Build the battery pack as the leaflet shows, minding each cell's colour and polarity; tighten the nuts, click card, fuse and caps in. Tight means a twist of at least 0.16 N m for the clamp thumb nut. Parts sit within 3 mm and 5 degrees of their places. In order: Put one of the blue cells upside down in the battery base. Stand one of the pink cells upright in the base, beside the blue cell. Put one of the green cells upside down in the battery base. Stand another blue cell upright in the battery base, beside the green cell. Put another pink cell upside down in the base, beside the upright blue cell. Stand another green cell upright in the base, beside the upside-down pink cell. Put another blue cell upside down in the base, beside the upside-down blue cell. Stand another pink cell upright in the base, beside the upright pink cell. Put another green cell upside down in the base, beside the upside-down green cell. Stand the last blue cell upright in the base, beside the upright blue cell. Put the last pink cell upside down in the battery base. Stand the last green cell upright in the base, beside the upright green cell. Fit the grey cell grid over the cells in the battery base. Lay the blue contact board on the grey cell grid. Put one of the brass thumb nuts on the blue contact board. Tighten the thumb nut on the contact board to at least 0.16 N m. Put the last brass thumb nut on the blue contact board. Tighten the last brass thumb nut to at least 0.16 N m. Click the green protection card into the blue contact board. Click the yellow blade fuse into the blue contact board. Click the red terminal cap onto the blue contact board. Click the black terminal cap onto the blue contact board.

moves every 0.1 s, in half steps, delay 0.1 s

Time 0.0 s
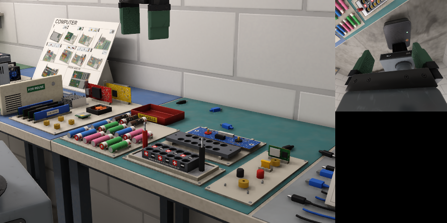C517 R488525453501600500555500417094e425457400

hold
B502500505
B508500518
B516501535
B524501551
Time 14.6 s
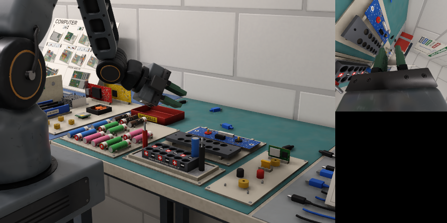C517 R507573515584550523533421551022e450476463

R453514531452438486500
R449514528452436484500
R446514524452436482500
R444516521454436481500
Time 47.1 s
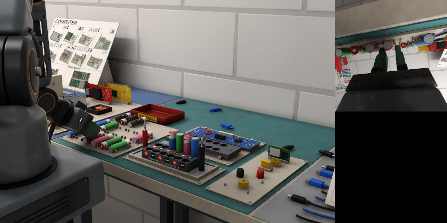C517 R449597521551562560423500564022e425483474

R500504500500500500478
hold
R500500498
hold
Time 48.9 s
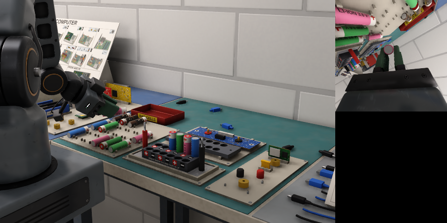C517 R465580522569555547474458587016e431475466

R554482488548564518500
R553482484548564516500
R550484482548564514500
R546484479549564510500
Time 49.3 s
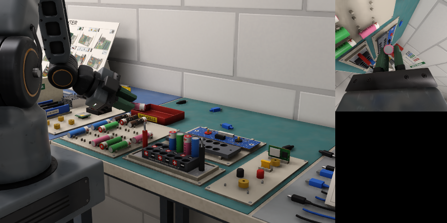C517 R477576519581551529522428566016e435476466

R544486477549564508500
R541488474549562508500
R537488473550562506500
R535488471550564502500
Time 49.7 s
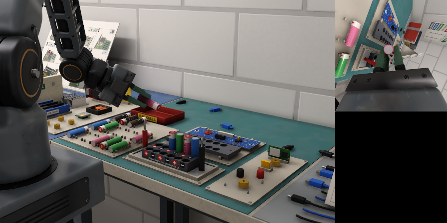C517 R487573514586551507549415517016e438476466

R531492470548566502500
R527492472549566500500
R523492471549566498500
R521494471547566495500
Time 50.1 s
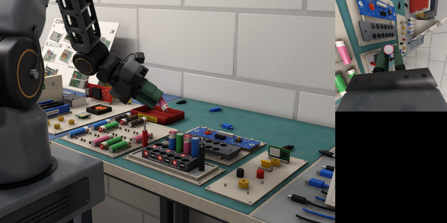C517 R494571507583554484544420460016e442476466

R517494470546566493500
R515496472544566491500
R510496473542568490500
R508496475540570490500
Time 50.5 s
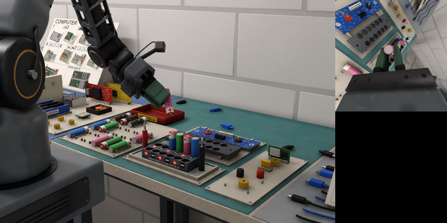C517 R498570501572559465510441420016e446477466

R505496479538570488500
R501496480537570486500
R499498484535572485500
R496496485533572485500
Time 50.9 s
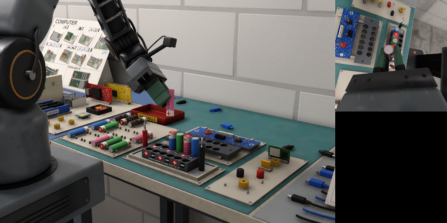C517 R499569496554567449459468414016e451477465

R496498489531574485500
R493502493528576486500
R492512497522570487500
R496544497514548490500
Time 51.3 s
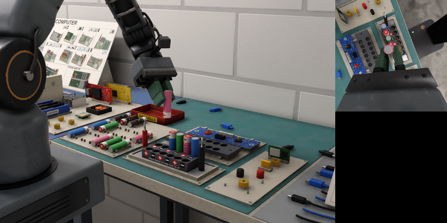C517 R498569493530576442416493447016e455478464

R498572498507522495500
R498574500502506498500
R500556500
R500530500
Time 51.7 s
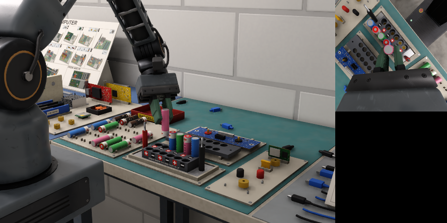C517 R497582493520578441405500467016e459484468

hold
hold
hold
R500502498
R501504496
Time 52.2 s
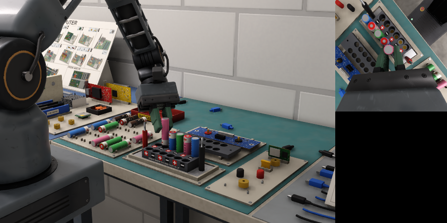C517 R497586493520578441406500467016e460486470

R502510498
R502514500
R500510500
hold
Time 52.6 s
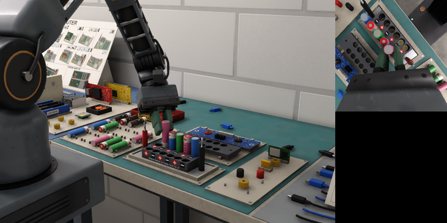C517 R498588493520578441406500467016e461488471

hold
hold
R500512500
R500524500502500500510
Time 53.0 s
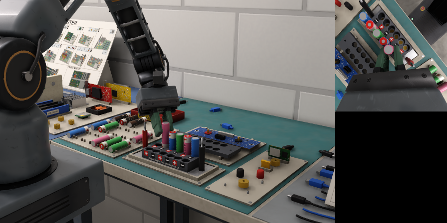C517 R498589493520578442406500467016e461488471

R500522500500500500506
R500512498500500500500
R500504500
hold
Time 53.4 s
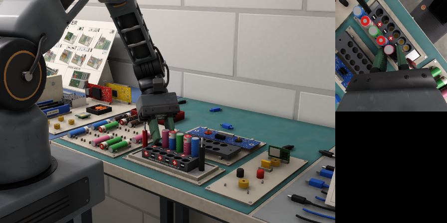C517 R498593493520579442406500467023e461490472

hold
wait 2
R500472500
R500446500
R500430500
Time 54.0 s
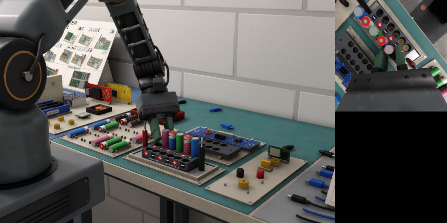C517 R498590493520579442406500467022e461489471

R495428503502500500500
R476430523513500506500
R452438545526502512500
R431476566540502516500
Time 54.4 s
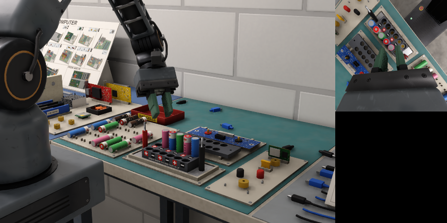C517 R495575495519582446406500467022e457479464

R418518580549504520500
R411538587551508520500
R411540591552512518500
R411536591554518517500
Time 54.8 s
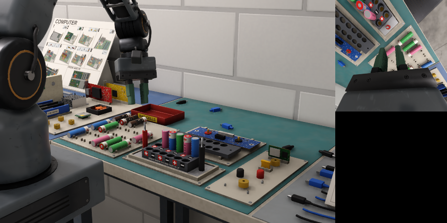C517 R478575511506597476405498469022e451475462

R412530593558524515500
R416520598561532512500
R422510597563540510500
R443500580558542507500
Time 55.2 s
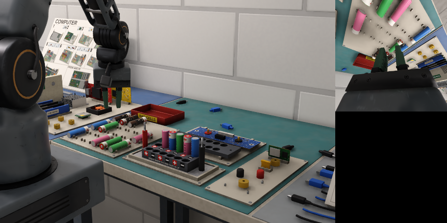C517 R459581532495598519401498485022e445474463

R466494561548542502500
R483488546545548497500
R500486528546562489500
R515496506543570483500
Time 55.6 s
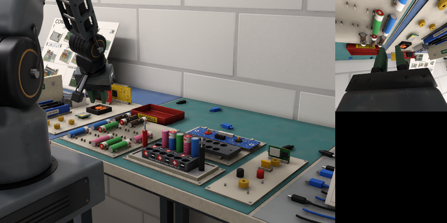C517 R450580547506583555402496517022e439474464

R530528474532568477500
R530556464522554477500
R518570475512532486500
R506562489505512495500
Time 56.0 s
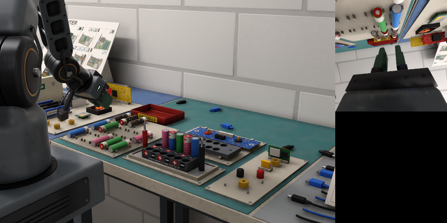C517 R455584544546564562420499560022e432479470

R503532496
R500508498
hold
hold
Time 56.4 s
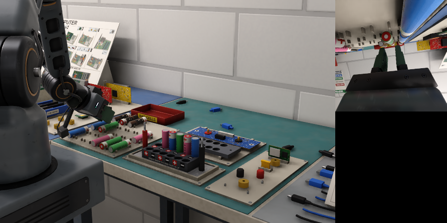C517 R456592542550562560423500564022e431486476

R502514500
R502526500
R502526502
R500520500
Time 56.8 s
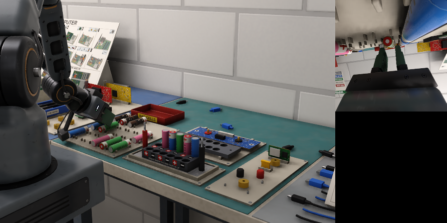C517 R456595542550562560423500564022e431488477

R500512498
R500504500500500500478
hold
R500500500
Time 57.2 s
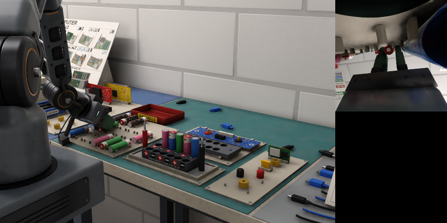C517 R456598542550562560423500564022e431490479

hold
R500500500
hold
hold
hold
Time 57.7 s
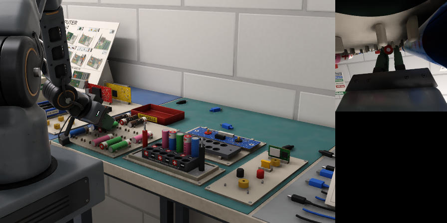C517 R456598542550562560423500564016e431490479

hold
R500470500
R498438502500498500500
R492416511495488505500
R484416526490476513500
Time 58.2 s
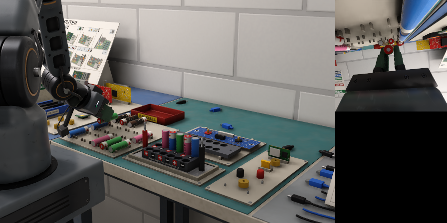C517 R455589543549562561422500563016e431485475

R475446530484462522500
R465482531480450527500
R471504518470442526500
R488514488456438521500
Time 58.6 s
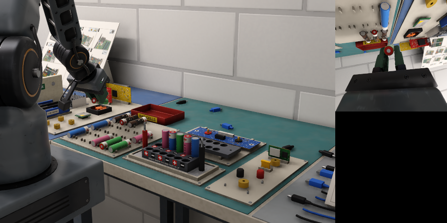C517 R449580549518576562407493536018e435476466

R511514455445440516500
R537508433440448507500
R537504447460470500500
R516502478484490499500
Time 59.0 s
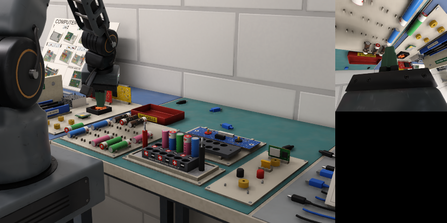C517 R454582539492595530400492500000e443476465

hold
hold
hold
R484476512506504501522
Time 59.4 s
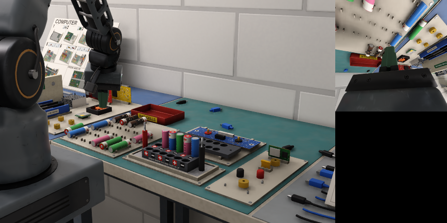C517 R454582538491596526400492498000e444476465

R466458525516508503500
R434474544532516503500
R410504557544526503500
R414524545547540495500
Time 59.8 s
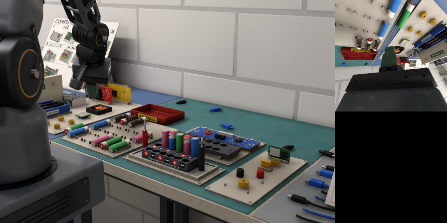C517 R444577545493590543401489505002e440474463

R432530520547550487500
R460534486542556476500
R484538461533554469500
R499550457519538473500
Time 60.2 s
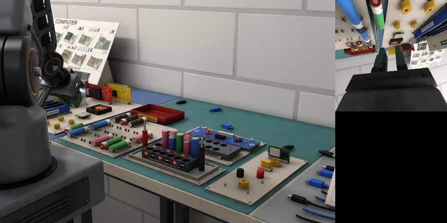C517 R431584547524570567408494539022e427477468

R504556474508518485500
R503538492505506495500
hold
hold
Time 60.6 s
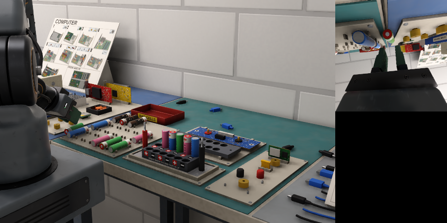C517 R431593542540562568414500551022e419485474

hold
R500514500
R498528500502498498500
R498528502
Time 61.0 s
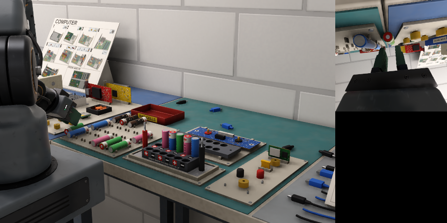C517 R431595542540562568414500551022e418486475

R498520502
R498510500
R498504500500500500478
R500502500
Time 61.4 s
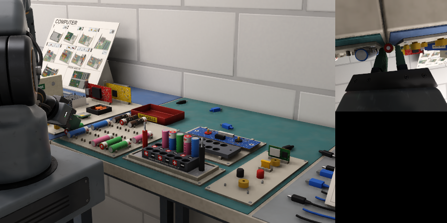C517 R431599543540561569413500550022e417490477

R502500500
hold
hold
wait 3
R504468501500500498500
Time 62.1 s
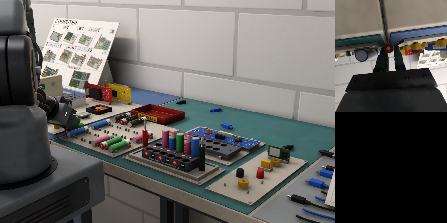C517 R431599543540561568413500550016e418490477

R514436502499502494500
R548426504493506481500
R582432505485512467500
R605446500478516460500
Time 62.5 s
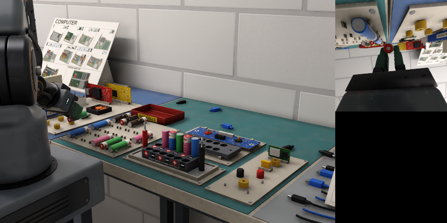C517 R435588543545560566415507552016e420483472

R617460490468518457500
R619468476460520459500
R617472464451522464500
R611474449442524471500
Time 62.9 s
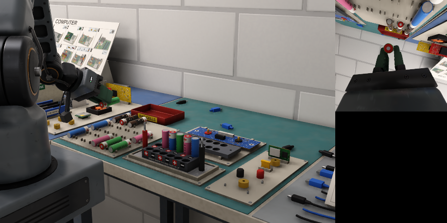C517 R460578541570555545429544556016e428480471

R605478438434524479500
R594480430428522495500
R581484422424522506500
R565488419426520521500
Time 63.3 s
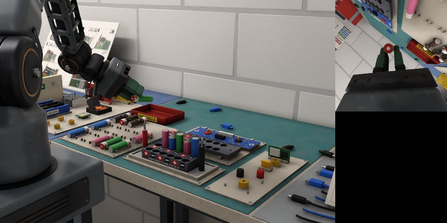C517 R483573528582557505445576536016e437480471

R549490423430516533500
R534492428434510544500
R521494434441506555500
R509494443452502563500
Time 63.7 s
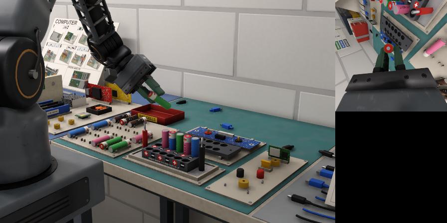C517 R494571511566566464430571502016e446480470

R500492451461500569500
R492496460470494574500
R490508472480492574500
R493540483490494551500
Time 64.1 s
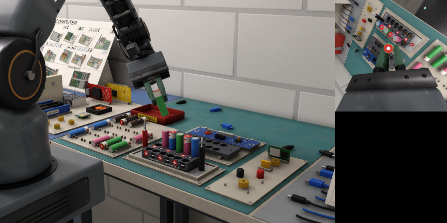C517 R494570500529576442404525485016e454481467

R495570491496496524500
R496572497501498508500
R500556500
R502530500
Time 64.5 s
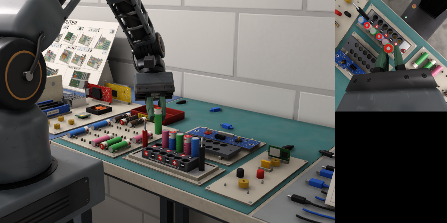C517 R493582497512578439402500481016e459487471

hold
hold
hold
R500502498
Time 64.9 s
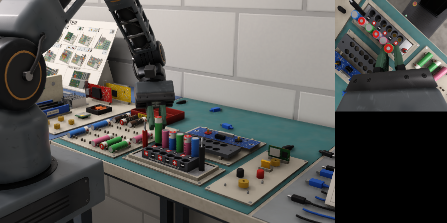C517 R493586497512579440402500481016e460489472

R501504496
R501504496
R501504496
R500506498
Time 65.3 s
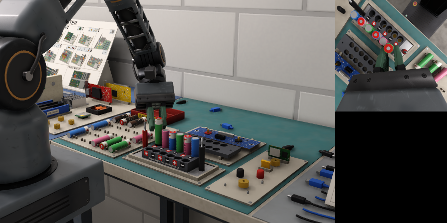C517 R494587497512579440402500481016e460489472

R500510500
R500508500
hold
hold
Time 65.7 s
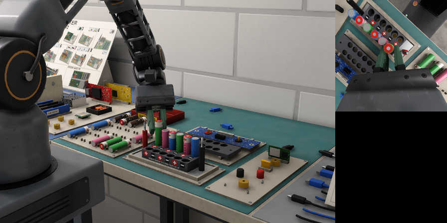C517 R494588497512579440402500481016e460490473

hold
R500512500
R500524500498500500510
R500522500498500500506
R500512498
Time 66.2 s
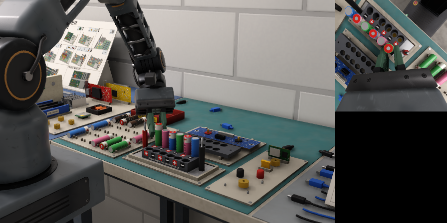C517 R494591497512579439402500481016e461492474

hold
hold
hold
hold
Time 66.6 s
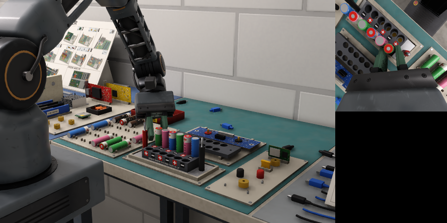C517 R494592497512578439402500481022e461493474

hold
R500470502
R501440504503502494500
R508436511507506471500
R515450521513508445500
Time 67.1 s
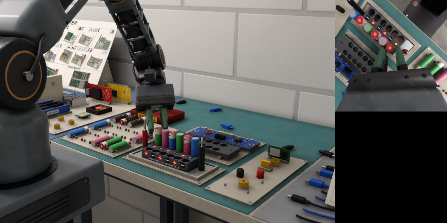C517 R494586497513579440402502482022e460489472

R517472533523510433500
R513490543533510430500
R508498554543506432500
R498496562552504437500
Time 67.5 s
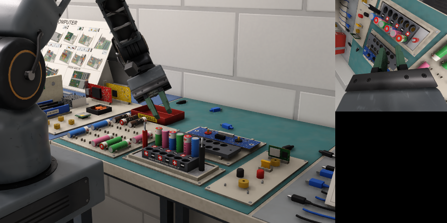C517 R497579504545574450413548494022e453484471

R485496570563502449500
R474496577569498458500
R457498582574494469500
R442500584578492482500
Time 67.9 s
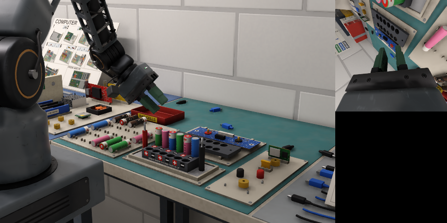C517 R494578519573566482438575524022e445483472

R424504581580490496500
R409506577577486510500
R396510567571486523500
R390516555564488532500
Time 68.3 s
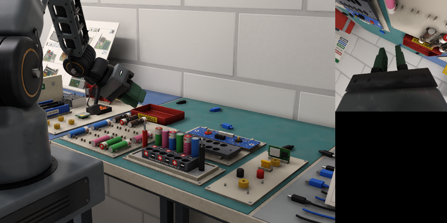C517 R478579537576560526438553558022e436482473

R390526541553488539500
R397540526540488539500
R431552513524494528500
R469558505510498516500
